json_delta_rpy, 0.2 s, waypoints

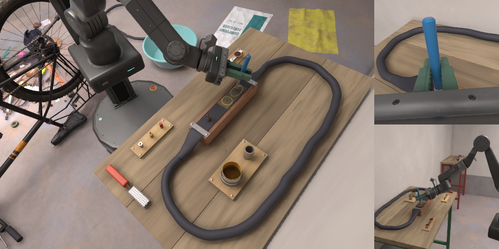R 648 284 914, 67 66 -33, 70 -71 -2, 12. Camera 995 -108 1462, -48 23 -84, 57 82 -11

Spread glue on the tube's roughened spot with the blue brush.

{"arm": {"position": {"x": 0.9, "y": -6.2, "z": -1.1}, "rotation": {"roll": 0.4, "pitch": 0.2, "yaw": 0.1}, "grip": 0.00}}
